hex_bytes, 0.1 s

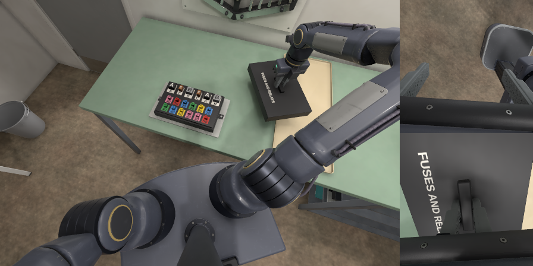R 331 601 490, 0 100 0, 99 0 16, 17. L -496 388 16, 0 100 0, 94 0 35, 110. Base. Head -15 66. Camera 744, 0 91 40, 100 0 0

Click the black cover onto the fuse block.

82C6E08037F87F2725FFF800800800800800800000800800800800800
